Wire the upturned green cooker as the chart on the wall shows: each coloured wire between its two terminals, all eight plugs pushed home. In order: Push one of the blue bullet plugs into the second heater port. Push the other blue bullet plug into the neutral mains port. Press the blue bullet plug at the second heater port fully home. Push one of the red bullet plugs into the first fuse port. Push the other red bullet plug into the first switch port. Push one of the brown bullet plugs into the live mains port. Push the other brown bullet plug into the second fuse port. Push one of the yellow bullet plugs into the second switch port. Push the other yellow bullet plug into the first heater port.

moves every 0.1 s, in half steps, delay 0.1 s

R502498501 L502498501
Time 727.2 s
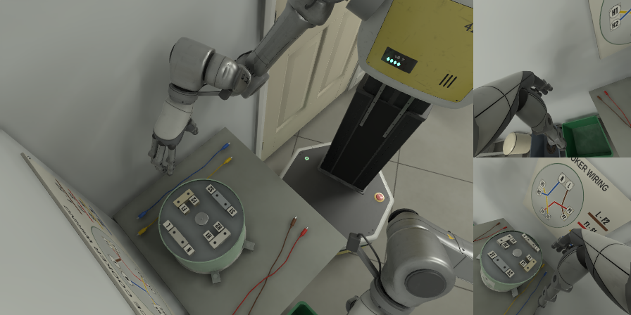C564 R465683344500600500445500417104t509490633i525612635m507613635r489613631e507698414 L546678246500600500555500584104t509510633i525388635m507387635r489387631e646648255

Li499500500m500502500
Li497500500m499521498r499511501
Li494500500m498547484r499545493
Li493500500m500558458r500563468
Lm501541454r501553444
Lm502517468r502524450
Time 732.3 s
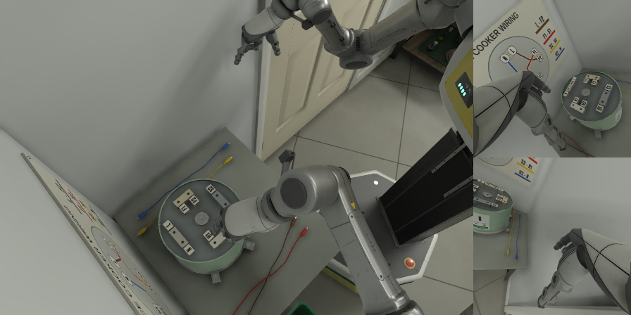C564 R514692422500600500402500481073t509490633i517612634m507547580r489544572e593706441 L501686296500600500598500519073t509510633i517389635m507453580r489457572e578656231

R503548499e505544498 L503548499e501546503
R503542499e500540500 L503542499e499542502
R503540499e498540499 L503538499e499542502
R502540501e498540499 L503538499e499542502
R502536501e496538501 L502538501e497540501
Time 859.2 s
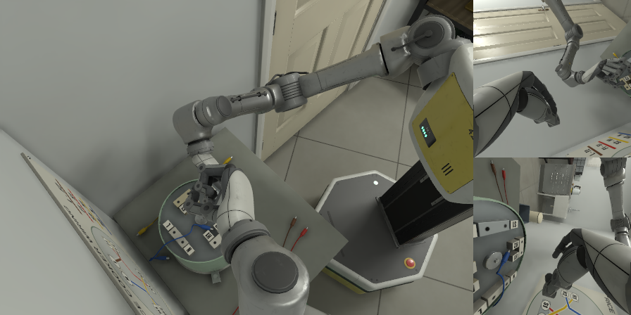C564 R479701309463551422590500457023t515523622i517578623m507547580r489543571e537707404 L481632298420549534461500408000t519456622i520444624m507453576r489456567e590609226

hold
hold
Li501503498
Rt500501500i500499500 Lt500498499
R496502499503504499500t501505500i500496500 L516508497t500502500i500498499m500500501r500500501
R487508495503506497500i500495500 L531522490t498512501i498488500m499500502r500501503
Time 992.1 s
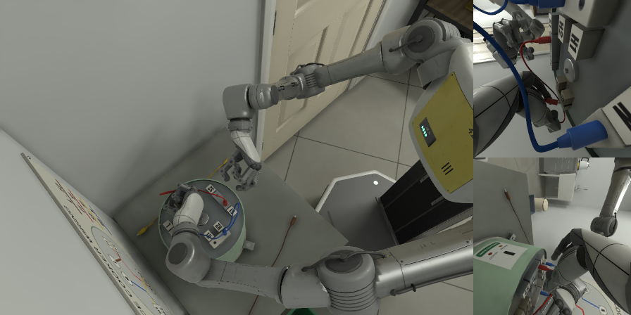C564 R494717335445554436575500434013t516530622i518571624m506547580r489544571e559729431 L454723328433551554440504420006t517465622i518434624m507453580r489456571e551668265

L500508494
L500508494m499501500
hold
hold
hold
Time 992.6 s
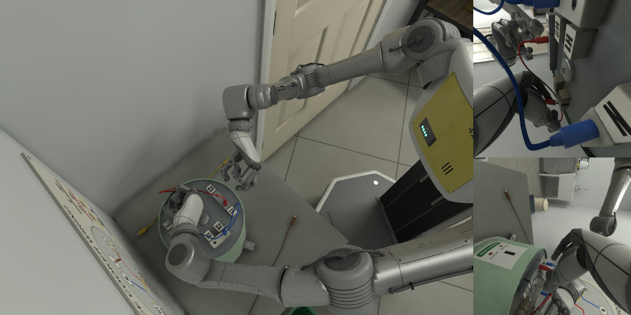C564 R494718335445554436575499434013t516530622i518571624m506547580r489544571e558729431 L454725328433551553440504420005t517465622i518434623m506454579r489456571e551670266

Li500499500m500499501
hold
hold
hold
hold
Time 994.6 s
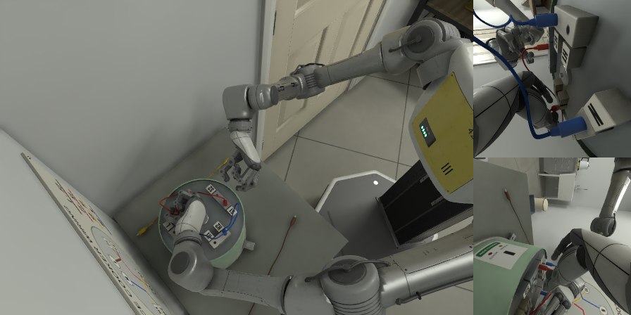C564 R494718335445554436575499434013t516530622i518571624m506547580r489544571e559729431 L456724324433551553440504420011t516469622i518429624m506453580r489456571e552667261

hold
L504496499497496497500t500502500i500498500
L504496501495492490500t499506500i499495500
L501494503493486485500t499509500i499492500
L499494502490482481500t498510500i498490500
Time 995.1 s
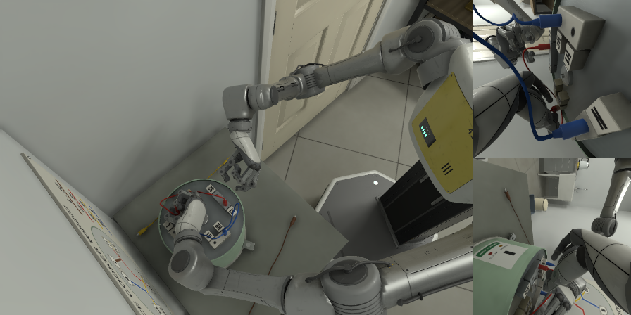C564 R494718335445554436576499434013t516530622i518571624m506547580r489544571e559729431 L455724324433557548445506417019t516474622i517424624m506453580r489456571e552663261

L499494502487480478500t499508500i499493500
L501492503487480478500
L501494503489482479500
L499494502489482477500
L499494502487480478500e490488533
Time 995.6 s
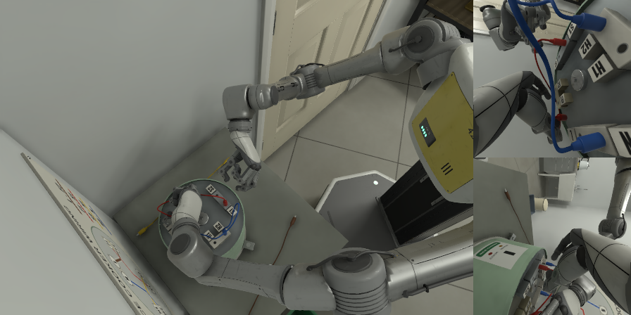C564 R494718335445554436575499434013t516530622i518571624m506547580r489544571e559729431 L455724324439573530461505408030t514482622i516417624m506453580r489456571e551654265

L501494503487480478500
L501496498489482479500e494506530
L502498501492484482500
L503500499492488487500
L503498499495492492500e496516518
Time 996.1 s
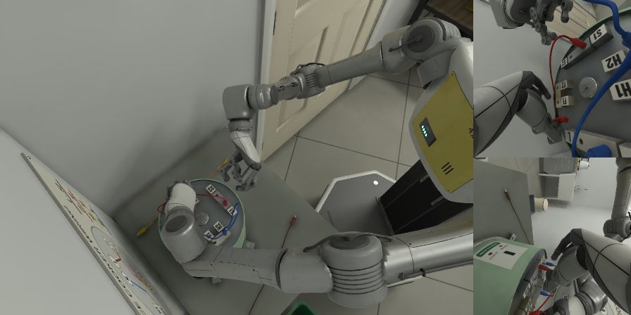C564 R494718335445554436575499434013t516530622i518571624m506547580r489544571e559729431 L454724323451586513477502403030t514482622i516417624m506453580r489456571e549652271

L504498499498496495500
hold
hold
hold
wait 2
L503500497
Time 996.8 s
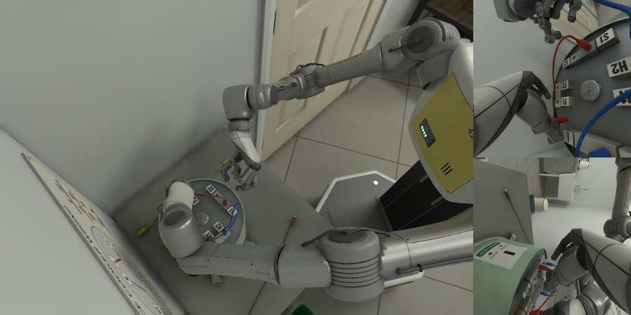C564 R494718335445554436575499434013t516530622i518571624m506547580r489544571e558729431 L454724323454588510480500402030t514482622i516417624m506453580r489456571e549653272

hold
hold
hold
L503494497500498500500t499503503i500497503
L502490494500496500500t499505505i500494505
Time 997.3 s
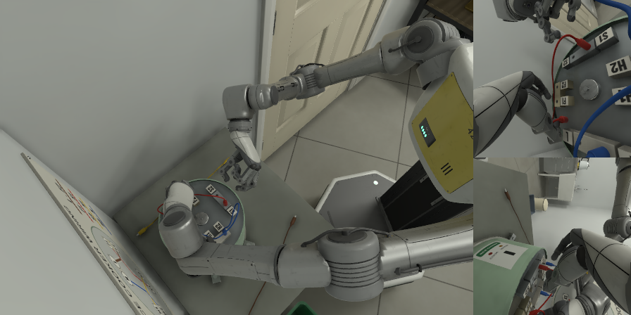C564 R494718335445554436575499434013t516530622i518571624m506547580r489544571e558729431 L454724323454588510480501402031t514482623i516416624m506453580r489456571e549653272

L502484494498492499500i500495505e501502496
L502478494499490497500
L505472493501490498500
L507466492501488498500t500500501e505484485
L512462496501488498500e505476485
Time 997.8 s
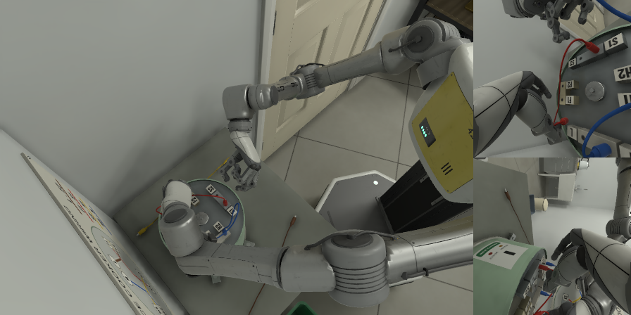C564 R494718335445554436576499434013t516530622i518571624m506547580r489544571e559729431 L454718321454589505489500401038t513486628i516411629m506453580r489456571e550648268

L516466497501488498500e504472489
L517474500499490497500e505476493
L515482501501492498500
L510490502
L506494500
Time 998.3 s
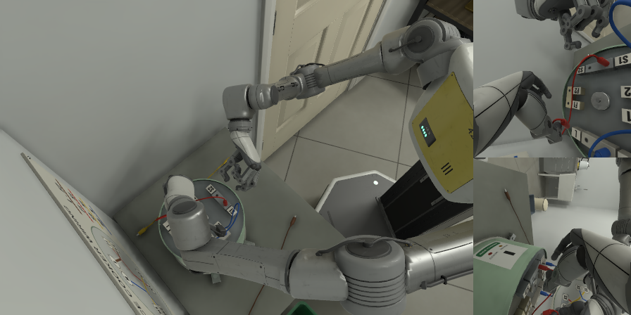C564 R494718335445554436576499434013t516530622i518571624m506547580r489544571e559729431 L457712321456590502498501400038t513486628i516411629m506453580r489456571e552640265

hold
hold
hold
hold
L503498499
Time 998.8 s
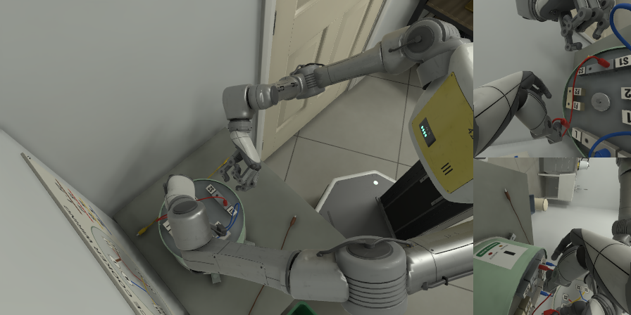C564 R494718335445554436576499434013t516530622i518571624m506547580r489544571e559729431 L457712321456590502497501400038t513486628i516411629m506453580r489456571e553640265

hold
hold
R502496501499502502500t500499500i500501500 L502496501
R503492503499502504500 L501494503
R502488507498504506500 L502490505
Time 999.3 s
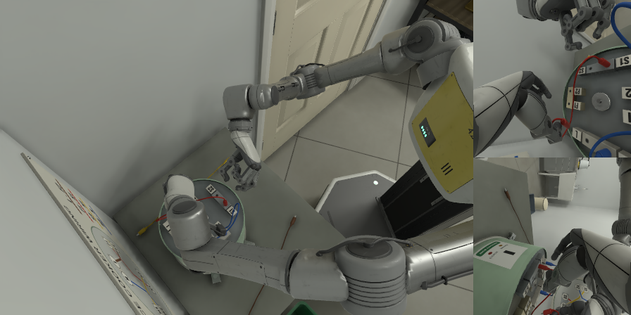C564 R494717335443553437575500434014t516529622i518572624m506547580r489544571e559729432 L456712322456590502497501400038t513486628i516411629m506453580r489456571e552640265

R499484508497508508500 L504486508
R497480508496510511500 L504482512
R493478508495510515500 L503480514
R488478509495512515500 L502480518
R482478508494514517500 L501480522
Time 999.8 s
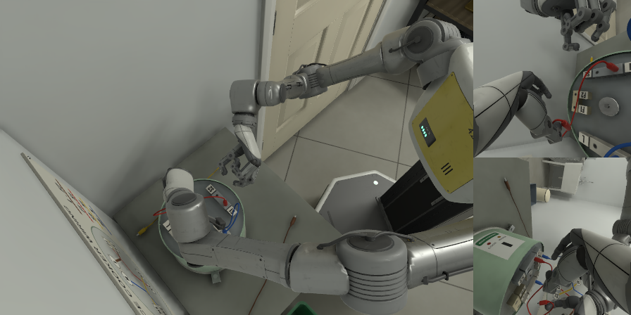C564 R491712338433544440568505427014t516529622i518572624m506547580r489544571e562731433 L456708325456590502497501400038t513486628i516411629m506453580r489456571e552637267

R478478507493514519500 L502480524
R475478506493514519500 L504478525
R473480505493516519500 L503478527
R470482502493516521500 L501480528
R470486500493516521500 L502484529
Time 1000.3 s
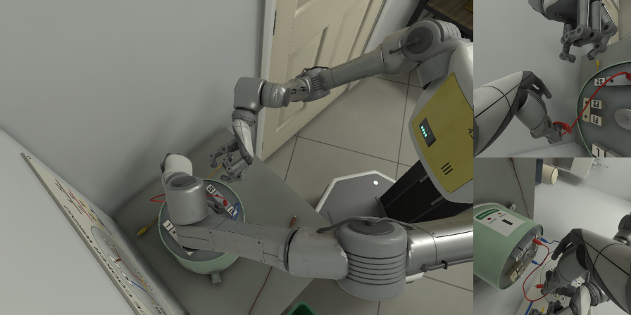C564 R483706340419527448556511418014t516529622i518572624m506547580r489544571e564734431 L456702333456590502497501400038t513486628i516411629m506453580r489456571e552635273

R470488500493516521500e515520469 L503486527
R472490496493516519500 L504488525
R475492493494514517500 L503490522
R479496494494514517500 L503492520
R481498493493512514500 L505494517
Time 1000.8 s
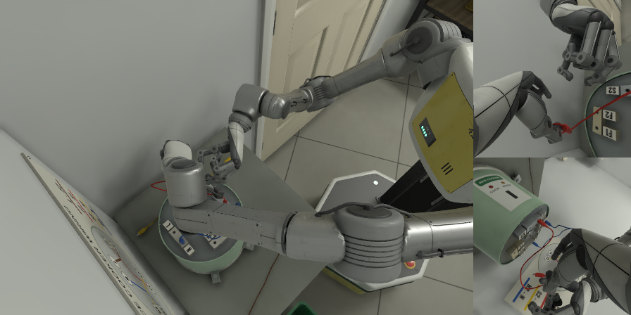C564 R473703340409509460541514410014t516529622i518572624m506547580r489544571e568739423 L456700340456590502498501400038t513486628i516411629m506453580r489456571e551634278

R488498493495510513500 L503496514
R491498495496508511500 L503496510
R495498496497506508500 L504498506
R498498495499504504500 L505498504
hold
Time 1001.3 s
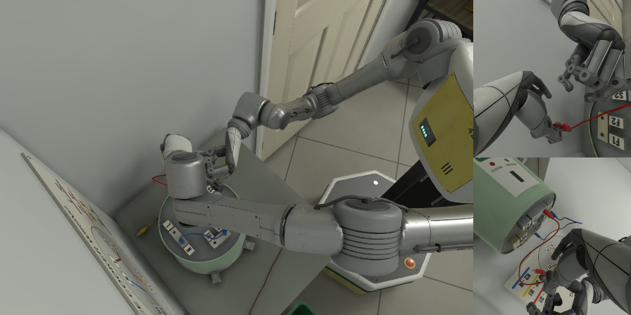C564 R471703339406501465535514407014t516529622i518572624m506547580r489544571e571742419 L456700343456590502497501400038t513486628i516411629m506453580r489456571e551634280

hold
hold
hold
hold
R498500495500504500500
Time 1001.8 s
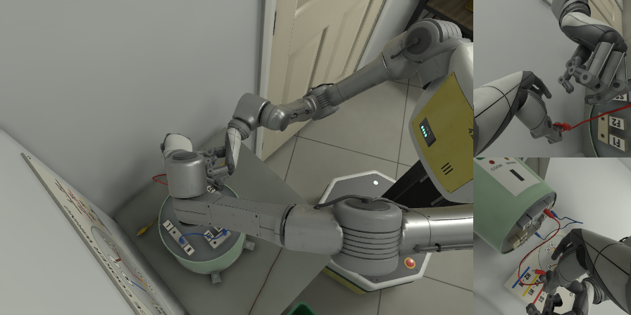C564 R471703339406501465535514407014t516529622i518572624m506547580r489544571e571742419 L456700343456590502497501400038t513486628i516411629m506453580r489456571e551634280

R491504488498510499500
R485506482499518497500e504508453
R480508478499522497500e501506449
R478504477499522497500e499502451
R478502479499522497500e497498450
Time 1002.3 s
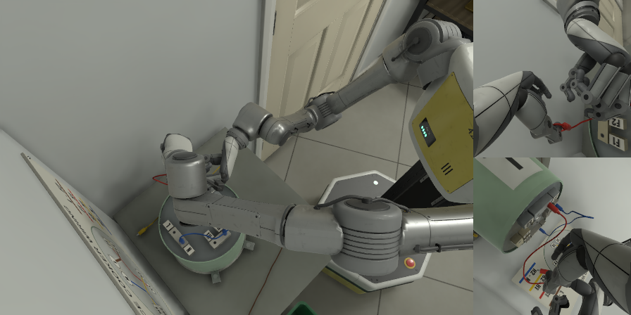C564 R465705335402503480521512403014t516529622i518572624m506547580r489544571e572743408 L456700342456590502497501400038t513486628i516411629m506453580r489456571e551634280

R478500484499522497500e495496456
R481496487498520499500e492494463
R484494490498514499500e489492479
R489494494e486490493
R492494497500502500500e486490503
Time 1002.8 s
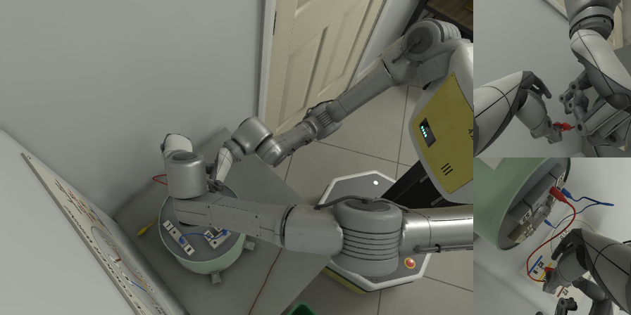C564 R460705332400505494506510401014t516529622i518572624m506547580r489544571e570742400 L456700342456590502497501400038t513486628i516411629m506453580r489456571e551634280

R496492499e486490510
Re490494509
hold
hold
hold
R498496499e492494505
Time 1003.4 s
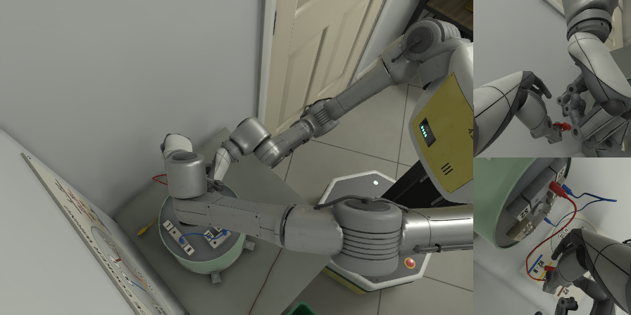C564 R459704332400505494506510401014t516529622i518572624m506547580r489544571e568741402 L456700342456590502497501400038t513486628i516411629m506453580r489456571e551634280

R494494500e485490512
R492494499e480486514 L503498499
R492494499e479486516
R494492500e482486515
R496494501e483488511
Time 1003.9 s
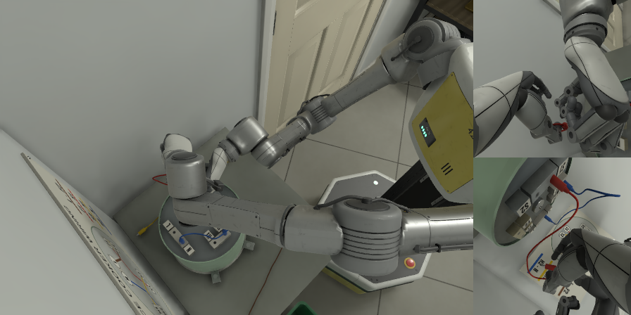C564 R456703332400505494506510401014t516529622i518572624m506547580r489544571e564738405 L456700342456590502497501400038t513486628i516411629m506453580r489456571e551634280

R498496499e488492509
R498496499
hold
R503498499
hold
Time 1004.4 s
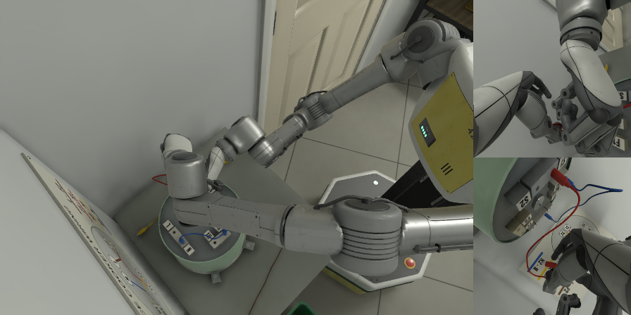C564 R456703332400505494506510401014t516529622i518572624m506547580r489544571e563737407 L456700342456590502497501400038t513486628i516411629m506453580r489456571e551634280

hold
Rt501502500i500498500
Rt501505500i500495500
R503496499t501505500i500495500
Rt501505500i500494500
Rt501505500i501494500
Rt501505500i501494500
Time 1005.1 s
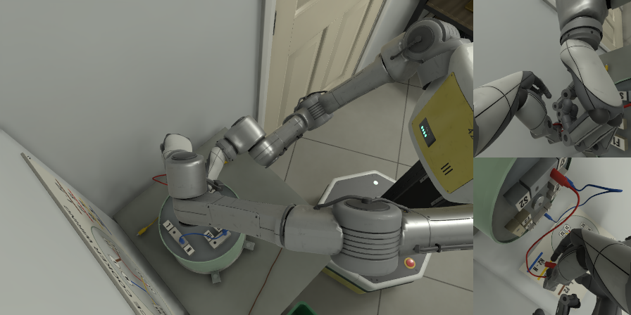C564 R456703332400505494506510401006t517535623i518567624m506547579r489544571e563737407 L456700342456590502497501400038t513486628i516411629m506453580r489456571e551634280

Rt501505500i501494500
Rt501505500i500494500
Rt501514494i502486492m500500499r500500499
Rt503527486i506474481m500500497r500500497
Rt505537477i509466470m500500496
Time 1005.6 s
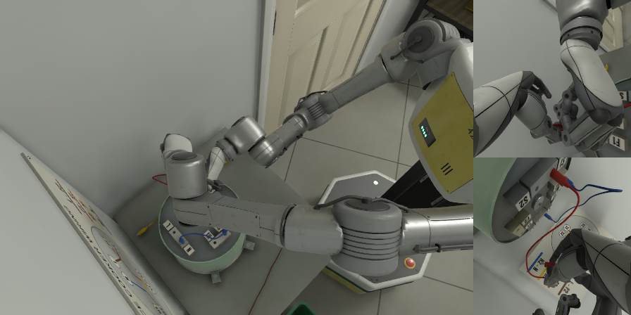C564 R456703332400505494506510401000t518540622i519562624m506547579r489544570e563737407 L456700342456590502497501400038t513486628i516411629m506453580r489456571e551634280

Rt504536479i508468473r500500497
Rt505536479i508468474m500500497r500500497
Rt504535479i508467474m500500497r500500497
Rt504534480m500500497r500501497
Rt504534480m500500497r500501497
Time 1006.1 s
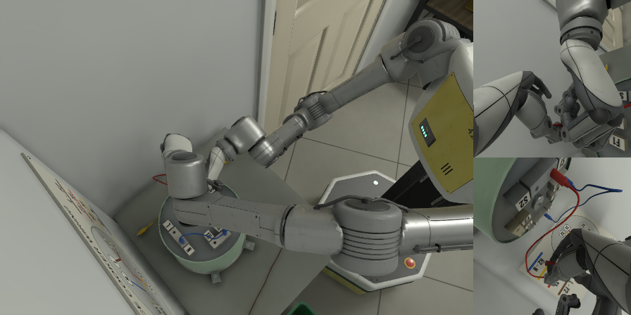C564 R456703332400505494506510401000t518542621i519562623m507547573r489544565e563737407 L456700342456590502497501400038t513486628i516411629m506453580r489456571e551634280

Rt504534480m500500497r500501497
Rt504534480m500500497r500501497
Rt504534480m500501498
Rt504534479m500501498r500501498
Rt504534479m500501499r500501499
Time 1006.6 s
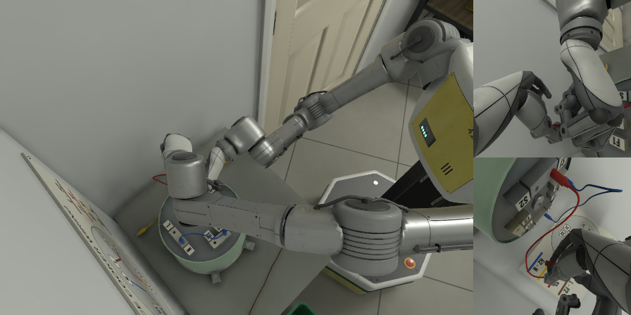C564 R456703332400505494506510401000t518542621i519562623m507548568r489546560e563737407 L456700342456590502497501400038t513486628i516411629m506453580r489456571e551634280

Rt504534479m500501499
Rt504534479
Rt504534479
Rt504534479
Rt504534479 Lt499502502i500498502
Rt504534479 L503498497t499506505i500495505
Rt504534479 L504498495t498507505i500492505
Rt504534479 L503498491
Rt504534479 L504498489t499504501
Rt504534479 L502498488
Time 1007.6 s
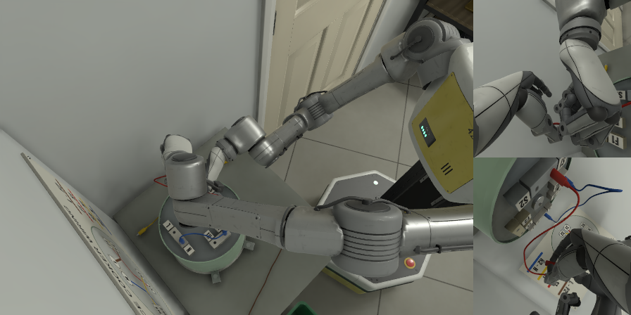C564 R456703332400505494506510401000t518542621i519562623m507548568r489546560e563737407 L456700341456590502497501400050t511494634i516403635m506453580r489456571e551633278

Rt504534479 L498498487
Rt504534479 L498496487
Rt503534479 L500492487
Rt503534479 L500484489
Rt503534479 L502478490
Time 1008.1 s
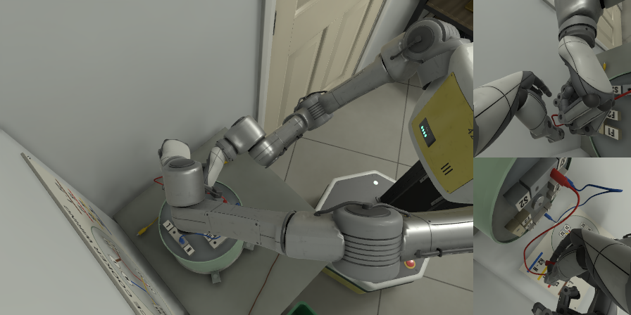C564 R456703332400505494506510401000t518542621i519562623m507548568r489546560e563737407 L455699338456590502497501400052t511496634i516403635m506453580r489456571e551634277

Rt503534479 L503474491
Rt503534479 L505474491
Rt503534479 L506476494
Rt503534479 L505482498
Rt503534479 L504490499
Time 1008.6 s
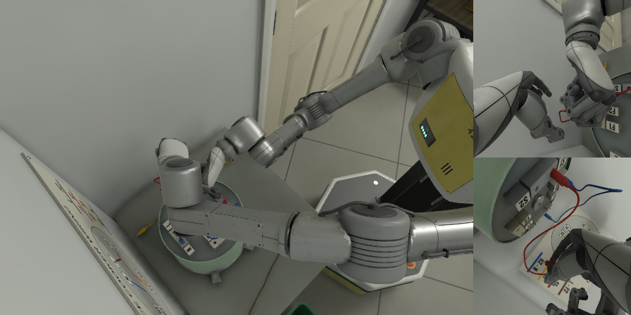C564 R456703332400505494506510401000t518542621i519562623m507548568r489546560e563737407 L455693336456590502497501400052t511496634i516403635m506453580r489456571e552630276

Rt503534479
Rt503534479
Rt503534479
R504500499t503534479 L503498497t500498500i500505498
R512512491499496496500t503534479 L503494491t501495498i500508495
R516524485501490492500t503534479 L503490480t502492495i500510492
